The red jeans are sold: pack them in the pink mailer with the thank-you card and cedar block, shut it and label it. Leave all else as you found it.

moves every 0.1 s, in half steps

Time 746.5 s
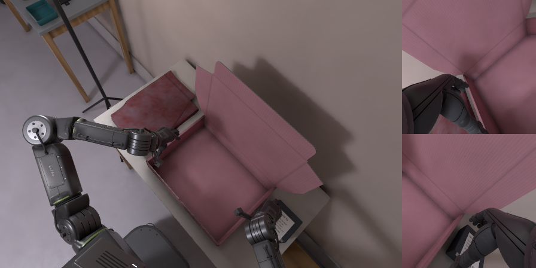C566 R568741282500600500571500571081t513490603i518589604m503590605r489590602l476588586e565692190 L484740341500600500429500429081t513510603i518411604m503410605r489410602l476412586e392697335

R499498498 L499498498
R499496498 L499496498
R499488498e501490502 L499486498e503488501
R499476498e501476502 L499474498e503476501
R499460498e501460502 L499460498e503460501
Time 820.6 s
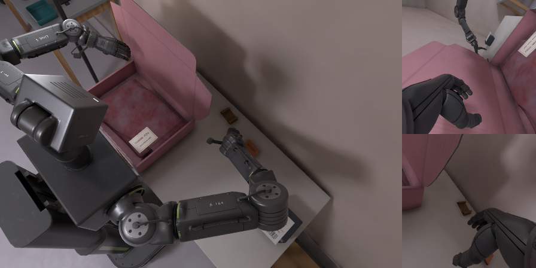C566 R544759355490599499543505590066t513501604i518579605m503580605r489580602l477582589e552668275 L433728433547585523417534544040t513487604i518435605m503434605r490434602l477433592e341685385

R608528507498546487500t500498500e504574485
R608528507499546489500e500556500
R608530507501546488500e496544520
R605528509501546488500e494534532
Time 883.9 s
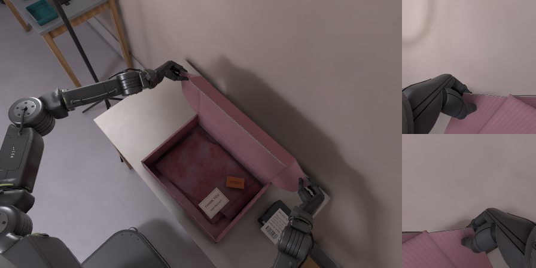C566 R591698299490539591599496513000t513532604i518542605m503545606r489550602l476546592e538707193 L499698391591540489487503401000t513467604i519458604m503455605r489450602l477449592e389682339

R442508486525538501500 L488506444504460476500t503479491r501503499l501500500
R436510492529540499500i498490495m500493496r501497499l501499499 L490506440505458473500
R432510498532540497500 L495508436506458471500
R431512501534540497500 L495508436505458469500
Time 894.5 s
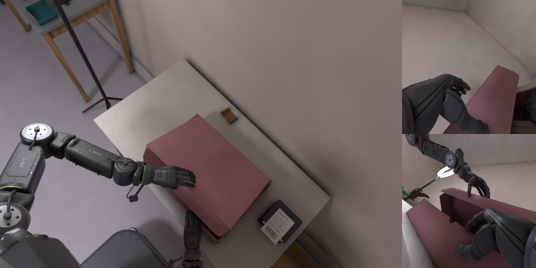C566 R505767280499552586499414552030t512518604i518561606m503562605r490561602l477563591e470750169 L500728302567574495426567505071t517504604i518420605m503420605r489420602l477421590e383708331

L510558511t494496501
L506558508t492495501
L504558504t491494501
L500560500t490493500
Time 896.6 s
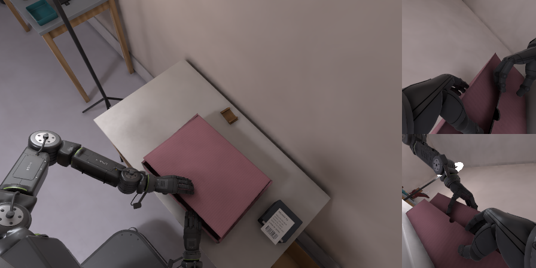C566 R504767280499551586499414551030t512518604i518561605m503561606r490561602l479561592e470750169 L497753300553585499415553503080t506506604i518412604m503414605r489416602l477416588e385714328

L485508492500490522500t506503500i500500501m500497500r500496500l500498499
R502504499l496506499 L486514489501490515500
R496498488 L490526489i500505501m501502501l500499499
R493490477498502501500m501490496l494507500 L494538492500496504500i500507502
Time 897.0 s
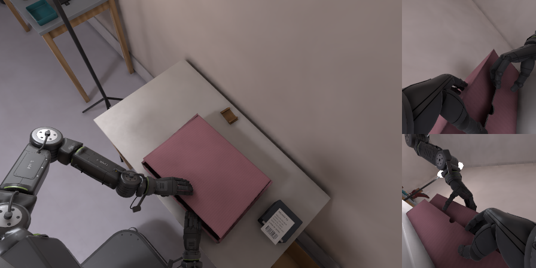C566 R504767279499551586499414551030t512518604i517561606m503561606r490561602l479560591e469750169 L494755299544590502410544498081t512508604i517408603m503408604r489412602l477414587e387713329

R503482456498508501500i500495499l494507500 L495546494i501508502m501506501l500499500
R520478441500516500500t500499500m501494498r500499500l496504501 L496544496i501508502m501506501l500501501
R541476429502524499500t500501500i501502500 L496542496i500507502m501506501
R554476424502530499500i500502500m500503502r500499500l498499500 L496540497i500504501m500502501l500499500
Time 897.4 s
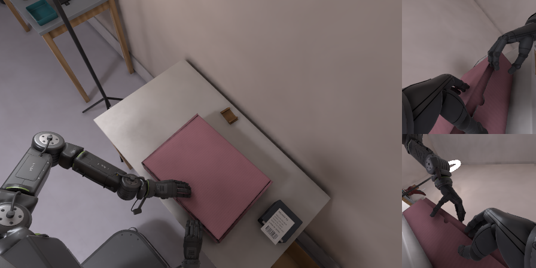C566 R507764271506552585503414552025t512518604i517557605m504555603r490560602l476564592e466748162 L494762299543590502410543497081t512509604i518416606m504414605r489412602l477415587e386717327

R567474422502534499500t500503500i500499500r500499500l500497500 L499534498m499499500l500499499
R576472424501538502500t501507499i500496500m500501501l501497500 L497530499i500499500
R587468432497538504500t500501500i500501500m500502500 L499520498e503506496
R593466441495536503500m500502500 Li500498499
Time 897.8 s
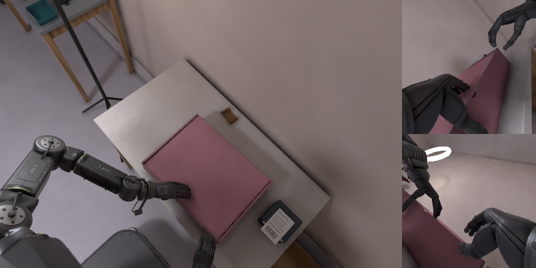C566 R519759259522552583514414550021t513523604i518556605m504557605r490559602l477561592e461745156 L494767299543590502410543497081t513509604i518415605m503412605r489412602l477416588e386720325

R598462454491532504500 Li500499500
R601458466489530505500
R605452477487526506500
R606450484486524507500
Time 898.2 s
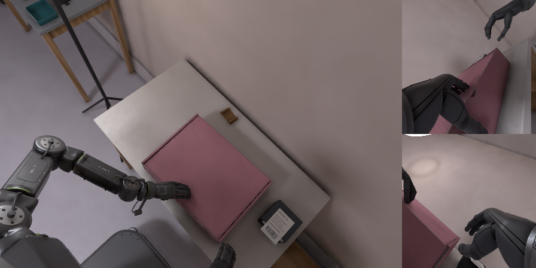C566 R536753252534558574526418552026t513521604i517559605m504559605r490559602l477561592e474741148 L493767299544590502410544497081t513509604i518413605m503411605r489412602l477416588e386719325

R605450486484524508500 Lm501502500
R606450488484524508500
R604450489482524509500 Li500499500
R599452489484522508500 Lm501502501
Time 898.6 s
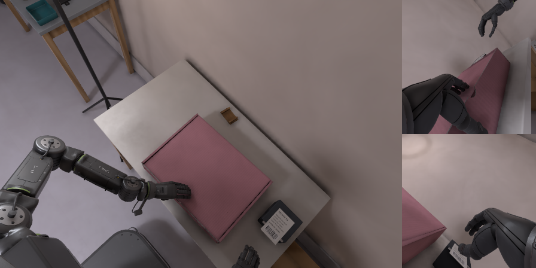C566 R554745250540566564537425555026t513521604i517559605m504559605r490559602l477561592e503724139 L494767299544590502410544497081t513509604i517413605m503411605r489412602l477416588e386720325

R569466490487516506500
R537482493 Lm501503501
Li501501500
hold
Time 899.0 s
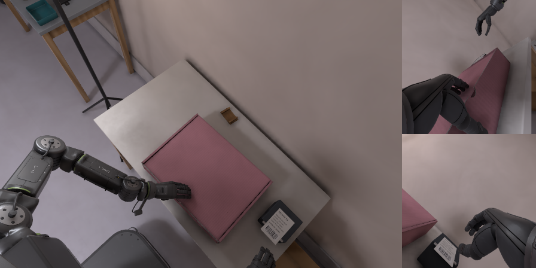C566 R563741248542570557543429556026t513521604i517559605m504559605r490559602l477561592e514714139 L494768299544590502410544497081t513508604i518412605m503411605r489412602l477416588e386720325

hold
Lm500504502
Li500501501
hold
R499500503
Li500502500m501505501
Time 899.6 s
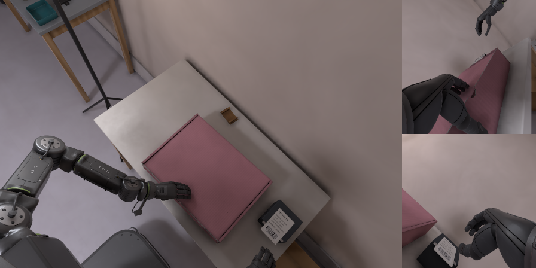C566 R563741248542570557543429556026t513521604i517559605m504559605r490559602l477561592e514714139 L494767299544590502410544497081t512508604i518412605m503411605r489412602l477415587e386720325

hold
hold
Li499501500
Li499502500
Li499503501
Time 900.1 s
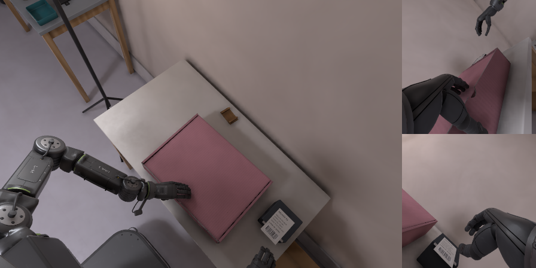C566 R564741249542570557543429556026t513521604i517559605m504559605r490559602l477561592e514715140 L494767299544590502410544497081t512508604i518413604m503412605r489412602l477415587e386720325

R502516504504500496500 L499494498t500497501i500504502m500501500r500504500l500501501
R510544511514500488500 L499474498m500506500
R517572516521500483500 L499454498t500494501i500506501r500504500l500503502
R521590514522500482500 L497442499i500503500m500505500r500504500
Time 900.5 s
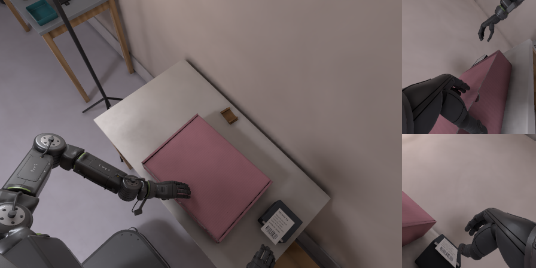C566 R566746250546564562539423551026t513521604i517559605m504559605r490559602l477561592e504728144 L494764298543590502410543497076t513505605i517418606m503416605r489416602l477416588e386718326

R519598515522502482500e318662682 L497438499t500495500i500501499m500505500r500505500l500503502
R515598517522502485500e357614698 L498436501t500496500i500502499m500505500r500505500l500503501
R515582526521502488500e417562675 L498436501t500496500i500503500m500505500r500505500l500504502
R520560531517500489500 L500436500t500496500i500504500m500505500r500505500l500502501
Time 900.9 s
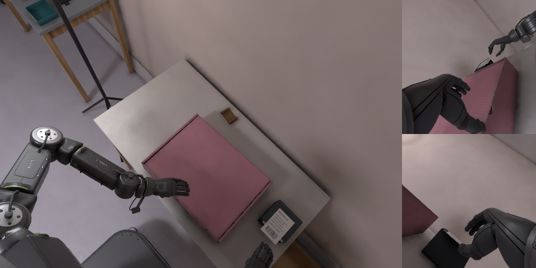C566 R570763254552550569530413540026t513521604i517559605m504559605r490559602l477561592e479750174 L494753299543590502410543497064t513499605i517421605m504423605r489422602l477421590e387712329

R528538533 L501438497t500496500i500505500m500505500r500505500l500506502
R533520535 L501438497t500496500m500505500r500505500l500504501
R536506538502500499500 L498446496t500496500i500504500m500504500r500504500l500504501
R538500537 L499464498t500496500i500504500
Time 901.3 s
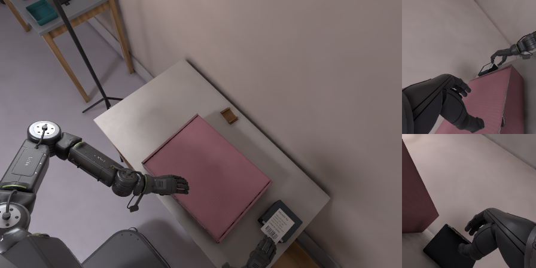C566 R575767260553546571528411537026t513521604i517559605m504559605r490559602l477561592e483751187 L494744299543590502410543497055t513495605i517426605m504428605r489428602l477426592e387707332

R533500531 Li500502500m500501500l500501500
R520500519 Lt500500499m500501500
Lt500498500i500501500m500501500
Lt500492500i500505500m500503500
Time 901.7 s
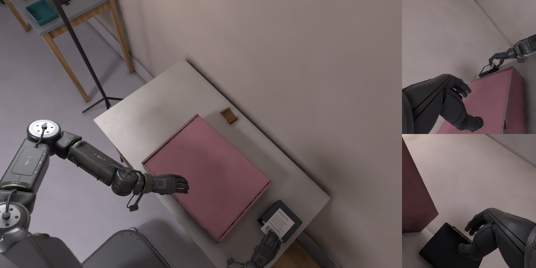C566 R579767264553546571528411537026t513521604i517559605m504559605r490559602l477561592e488750191 L494742299543590502410543497050t513492604i517429605m504429605r489428602l477427592e387706333

Rt500504500i500496500m500496500r500495500l500495500 Lt500499500i500501500m499500500
Lm500499500
Ri500496500m500496500r500495500l500495500 Lt500504500
Rt500503500i500496500m500496500r500495500l500495500
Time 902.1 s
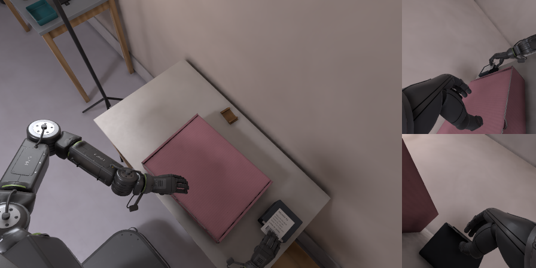C566 R579767264553546571528411537018t513524604i517555605m504555605r490554602l477556592e488750191 L494742299543590502410543497049t513491604i517430605m503429605r489428602l477427592e387706333

R499498498t500503500i500496500m500496500r500495500l500495500
Rt500503500i500496500m500496500r500495500l500495500
Rt500503500i500496500m500496500r500495500l500494500
Rt500503500i500496500m500496500r500495500l500495500
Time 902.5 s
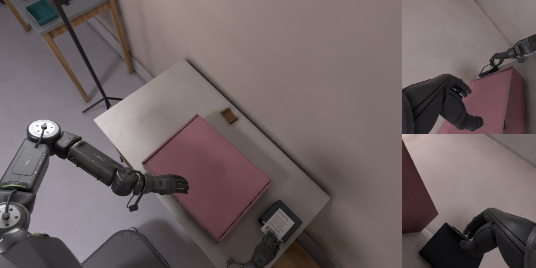C566 R579767264553546571528411537009t513528604i517550605m504550605r490548602l477549592e488750191 L494742299543590502410543497050t513492605i517429605m504429605r489428602l477427592e387706333

Rt500503500i500496500m500496500r500495500l500494500
Rt500504500i500495500m500496500r500495500
Rt500504500i500495500m499500500r500500499
Rt500504500i500498500m500501500r500501499
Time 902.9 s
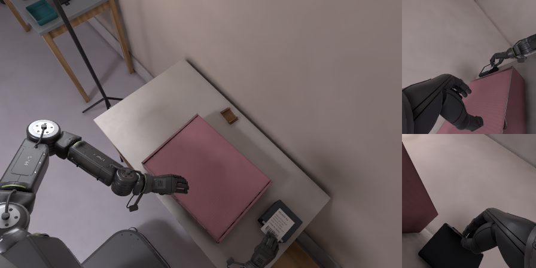C566 R579767264553546571528411537002t513532604i518546606m503547605r489545602l477544592e488750191 L494742299543590502410543497050t513492605i517429605m504429605r489428602l477427592e387706332

Rt500504500i500501499
Rt500504500
Rt500501499i500496499m500499500l500499500
Rt500506497i500492498m500497499r500499500
Rt501511495i499489497m500496498r500498499
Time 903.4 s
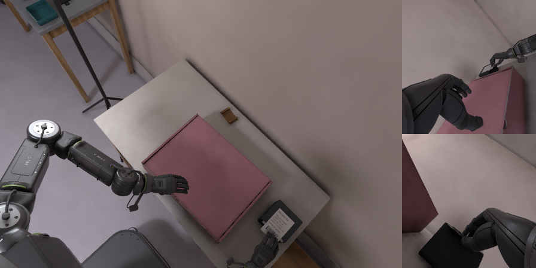C566 R579767264553546571528411537001t513534604i518547606m504548605r489547602l477543592e488750191 L494742299543590502410543497050t513492605i517429605m504429605r489428602l477427592e387706333

Rt501513495m500496498l500499500
hold
hold
R492492493i500490496 L503502528502514508500t500498500i500501500m500501500r500502500l500502500e504456518
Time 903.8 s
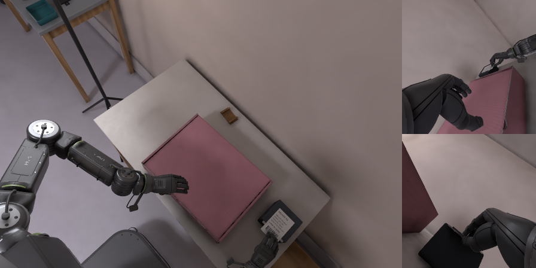C566 R579767264553546571528411537000t513535604i517546606m503547605r489545601l477542592e488750191 L494742299543590502410543497050t513492605i517429605m504429605r489428602l477427592e387706332

R486480485 L507504559505526515500t500493500i500503500m500502500r500504500l500504500
R480464478 L509502587507536523500t500499500i501500500m500501500l500503500
R477450476e487504442 L507500590507538523500t500495500i500503500m500502500r500504500l500503500
R478446478e498500441 L506494580505532520500t500499500i500502500m500502500r500502500
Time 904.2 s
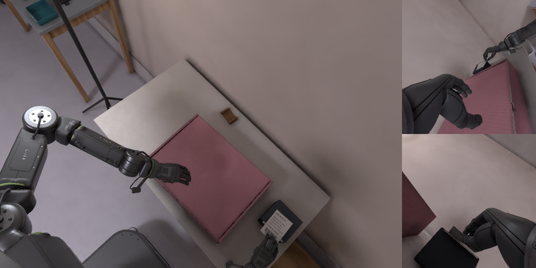C566 R578763262553547571528412537000t513537603i518545605m503546605r489545601l477542592e485750185 L495743308534594498407534512045t513489605i518431605m504430605r490432602l477431592e391690338

R487450487500500500500e506496450 L506494571505526515500t500498500i500501500m500501500r500502500e562364512
R491456491 L507496568507520514500t500492499i500504500m500503500
R492446493496500502500e505496478 L509498573508522516500t500498500i500504500m500505500r500503500l500502500e535464498
R490426494496500504500t502509496e547470419 L509500578507528519500t500497500i500503500m500502500r500502500e521526498
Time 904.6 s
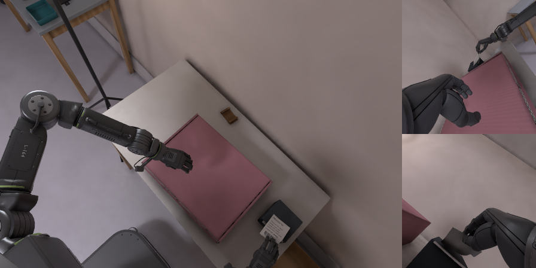C566 R575754259553548570529412538000t513537603i518545605m503547605r489545601l477542592e486750177 L496743322523597498407523530036t513483604i518435605m504434605r490435602l477433592e399672339

R485410501494502505500 L509498582504536522500i500502500m500502500r500502500
R477410512492502506500 L507500586504540522500r500502500l500503500
R468420525491502509500 L509500587507540523500t500494499i500504499m500503499r500504500l500504500
R456430537489500510500 L510502589507540523500t500498500i500504500m500505500
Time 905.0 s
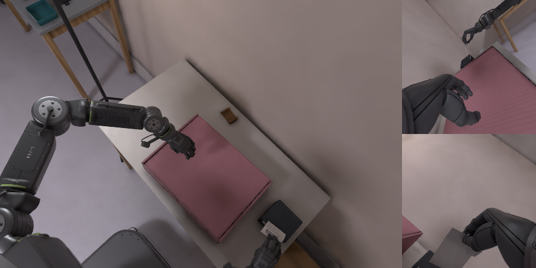C566 R572739261552552568532415541000t513537603i518544605m503547605r489545601l477542592e502739159 L497744337509600497414510549032t513482604i517438605m504436605r490438602l477436592e405680338

R442448549489500510500 L508502574507532519500t500496500m500501500
R428464558490500507500 L503500547504520512500t500501500i500501500m500501500
R414476569491500504500 L498500519m500501500
R402484577493500504500 Lt500502500
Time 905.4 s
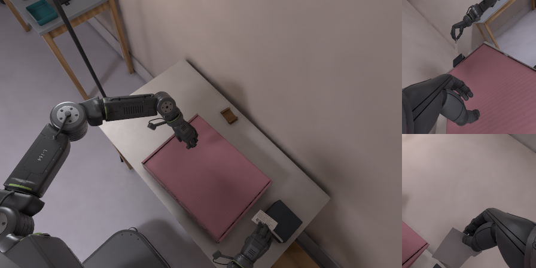C566 R563733269550558564537419545000t513537603i518544605m503547605r489545601l477542592e515729158 L499744346501600498421502561027t513479604i517441605m504439605r490440602l477438592e415683336

R396492583495500503500e502532577
R395496585496500504500
R396498587496500504500
R395496585496498504500
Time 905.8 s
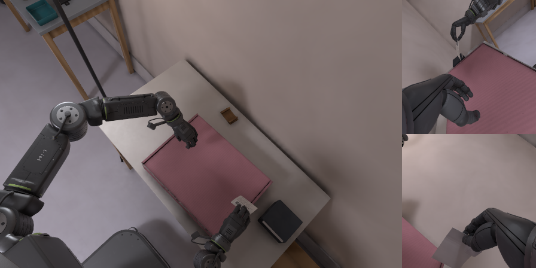C566 R546732283549561562539421548000t513537603i518544605m503547605r489545601l477542592e514736172 L498744347501600499421501562028t513481604i517441605m504440605r490440602l477438592e415683336

R393496586496498504500e464540603
R392496584496498504500e460534604
R395496585496500504500e452528606
R395496585495500503500e446524607
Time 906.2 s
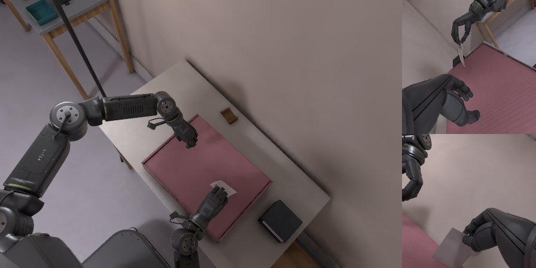C566 R527732300547565560541424550000t513537603i518544605m503547605r489545601l477542592e507742189 L498744347501600499421501562028t513481604i517440605m504440605r490440602l477438592e415683336

R412498570e452516588
R444498541t503509496m500496498
hold
R496498500501498502500
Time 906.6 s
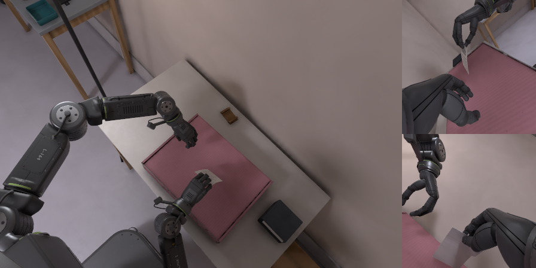C566 R515732309547566559541425552000t513536603i518544605m503546604r489545601l477542592e500744200 L498744347501600499421501562028t513481604i517440605m504440605r490440602l477438592e415683336

hold
hold
hold
R499498498
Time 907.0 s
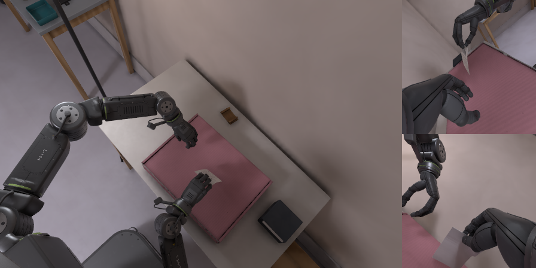C566 R515732309546566559541425552000t513536603i518544605m503546604r489545601l477542592e501744200 L498744347501600499421501562028t513481604i517440605m504440605r490440602l477438592e415683336

R501498497
R502498495 L500498496
hold
hold
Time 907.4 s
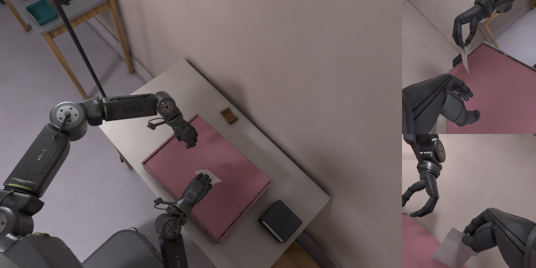C566 R516732309546566559541425552000t513536603i518544605m503546604r489545601l477542592e501744200 L498744347501600499421501562028t513481604i517440605m504440605r490440602l477438592e415683336

Rt503509497i498491496m501497499 L498498496
R499498498
hold
R499504498 L502498495
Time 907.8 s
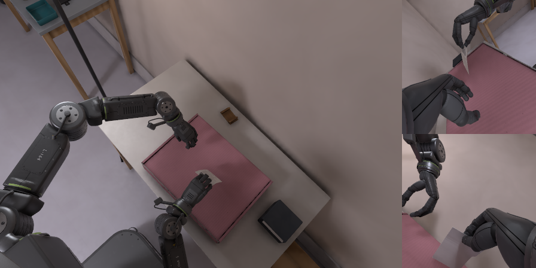C566 R516731309546566559541425552000t513536603i516544605m504546604r489545601l477542592e501744200 L498744347501600499421501562028t513481604i517440605m504440605r490440602l477438592e415683336

R497530495 L513502480
R494562492 L528506462e523500493
R493582490500502500500 L548512443e540498487
R492586488 L565514432
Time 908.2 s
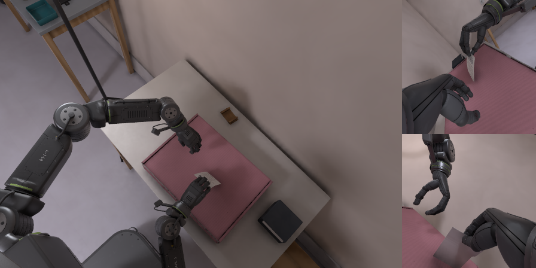C566 R515741308546566559542425552000t513534604i516545605m504546604r489545601l477542592e498746197 L504746341501600499421501562028t513481604i517440605m504440605r490440602l477438592e418682335

R489578487 L578520428
R489570487t500512495i501493497 L584524425
R489560487 L582528426
R490550489 L575530431
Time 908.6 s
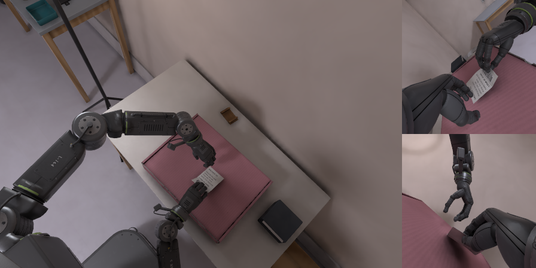C566 R513752306546566559542425552000t513535604i517544605m504545604r489545601l477542592e493748193 L516749330500600499421501562028t513481604i517440605m504440605r490440602l477438592e430685330

R491540491e496504491 L562534440
R492532493 L549536451
L531536467
R498508496 L515538481e528522475
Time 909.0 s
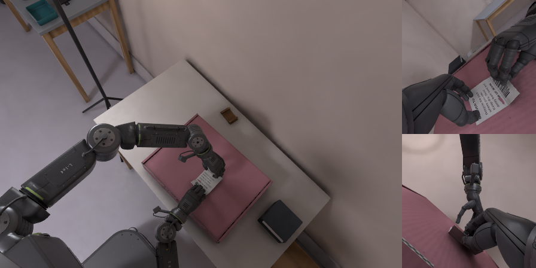C566 R512758305546566559542425551000t513536603i518544605m504545604r489545601l477542592e492748192 L526756321500600499421501562028t513481604i517440605m504440605r490440602l477438592e439690323

R499502498 L503538492
Rt501509497i499494498m500498499 L496536496
R500498500t500503499i500498499m500499500 L496526497
R501496502t500499500i500501500m500501500r500501500l500501500
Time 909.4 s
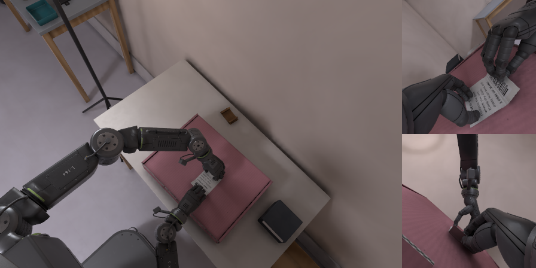C566 R512758305546566559542425552000t513535604i517544605m504545604r489545601l477542592e492748192 L526761320501600499421501562028t513481604i517441605m504440605r490440602l477438592e441693321

R502494504t500499500m500502500r500502500l500502500
R503494505t500501500i500499500m500501500r500501500l500501500 Lt500497500
R503494505t501500500i500500499m500501500 Lt500492499i500503500m500501500
R502494504t501498500i500502500m500502500r500502500l500502500 Lt501487497i500506499m500503499
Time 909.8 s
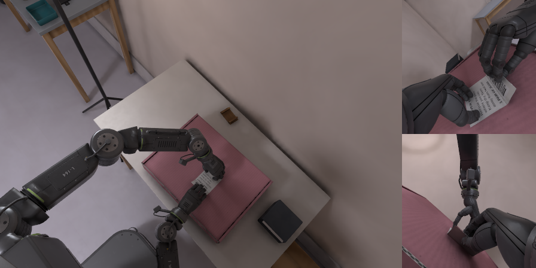C566 R513757306546566559542425552000t512534604i518545605m504547604r489546601l477544592e493748193 L526761321501600499421501562026t513480604i517442605m504440605r490440602l477438592e441693321

R502494504t501490500i500510500m500509501r500508501l500511500 Lt501486497i500506499
R502494504t501495500i500505501m500502501r500503501l500507500 Lt501489498m500503500
R502492504t501490500i500507501m500506501r500507501l499510500 Lt500500501i500500501m500500501
R502492504i500502500m500502500r500503500l500506500 Lt499512503i500494502m500496502
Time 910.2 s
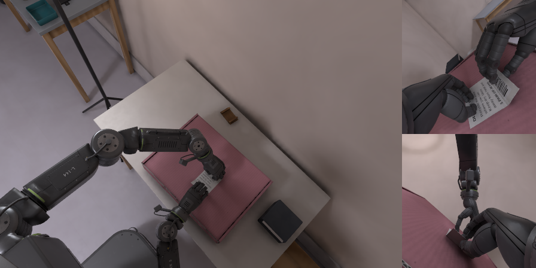C566 R513757306546566559542425552013t513527604i518552606m504552605r489551602l477552592e493748193 L526761320501600499421502562011t514469602i517446604m504444604r490440602l477438592e441693321

R502494504t500487500i500508500m500508500r500509500l500510500 L494508501i500492502m500495502
R502494504t501488499m499507500r500507500 Lt499512502i500491502m499495502
Rt501490499 Lt499512502i500491502m499495502
Lt499512502i500491501
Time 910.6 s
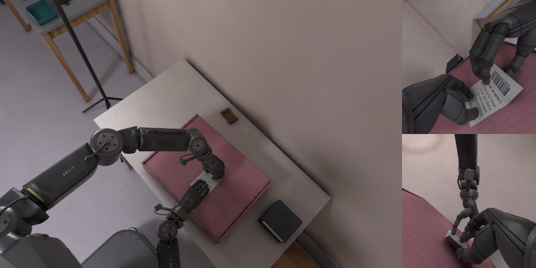C566 R514756307546566559542425552034t513513604i518560606m503560605r489560602l477562592e493748194 L526761320501600499421502562020t513476603i517443605m503442605r490440602l477438592e441693321

Rt501499500m500501500r500501500l500501500 Lt499512502m500495502
Rt500501501 Lt499511501i501492500
Rt500503501 Lt498512501m500495501
Rt500504501
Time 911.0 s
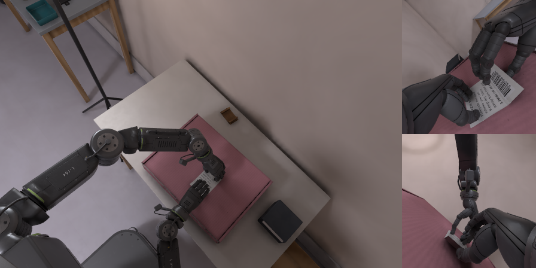C566 R514756307546566559542425552035t513513604i518560606m503561605r489561602l477563592e493748194 L526761320501600499421501562030t513480604i518435605m503441605r490440602l477438592e441693321

R494500492 Li500503500
R478500478t500504500 Lt499510501i499505500
R464498462 Li499505500
R452496452t499503500 Li500504500
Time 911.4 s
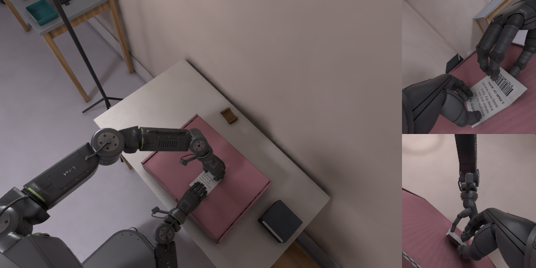C566 R510756303546566559542425551030t513518604i518560606m503561605r489561602l477563592e492748191 L526761320501600499421501562032t514483604i517439605m503439605r490440602l477438592e441693321

R449490447t499501500 L489506496t497507501i500503500m500497502
R451486451e486504458 L485496492500502500500t497506501i500503500
R449476451 L476490483t498505501i500501500
R447470448 L464490469t499501500i500499500m501499501
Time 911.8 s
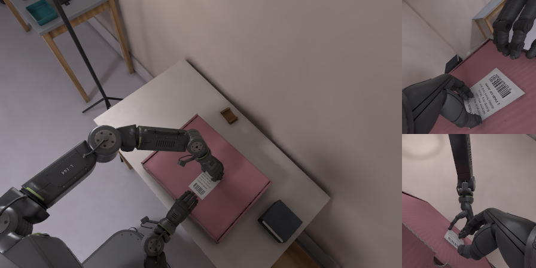C566 R502753295546566559542425552030t513518605i518560606m503561605r489561602l477563592e489749184 L524760319501600499422501562037t511489605i518441605m503437607r490440602l477438592e439692323

R446466444 L462498463t501494499i500499500m501500500
R447464443 L466512468t502493499m500503499
R457470454 L476512474
R475482472 L480498478t501497500m500503499
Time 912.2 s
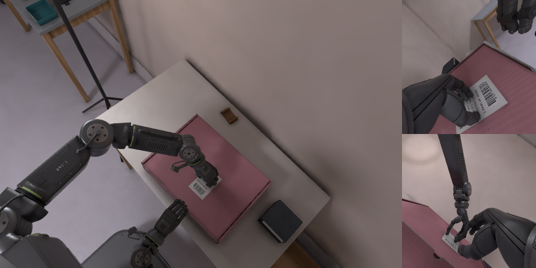C566 R493747286546567559542425552030t513518605i518560606m503561605r489561602l477563592e484750177 L519761314501600499422501562030t512483604i518441605m503440605r490440602l477438592e434690327

L474490475t501498500e483476515
L465488466t501498500
L464498462t500499500
L468512467
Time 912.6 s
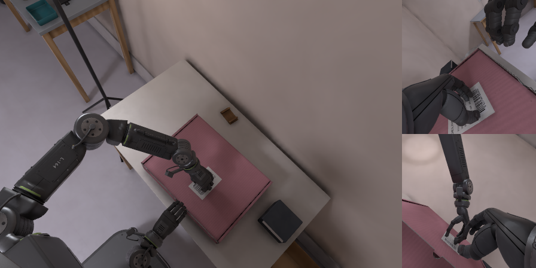C566 R493747286546566559542425552030t513518605i518560606m503561605r489561602l477563592e484750176 L514760308501600499422501562028t513481604i518441605m504440605r490440602l477438592e430686330

L478518478
hold
L495510494t502501500
hold
Lt505501501
Lt505501501m499499500
Lt506501501
Li500499500
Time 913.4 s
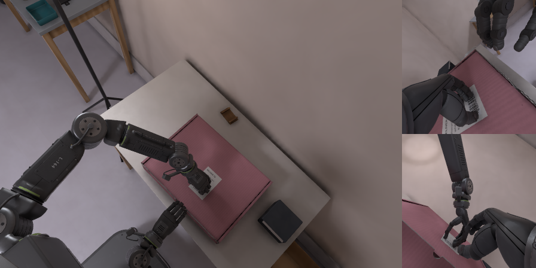C566 R493747286546566559542425552030t513518605i518560606m503561605r489561602l477563592e484750176 L512761307501600500422501562027t509480604i518441605m503440605r490440602l477438592e429685331

L496506497t507502501
R502498495 L493490499t508502501
R507496488t500498500i500503500m500502500r500502500l500502500 L484472504t508505501i500497500m501497500r500497500l500498500
R520490472t500496500i500504500m500503500r500504500l500504500e525488474 L468454516
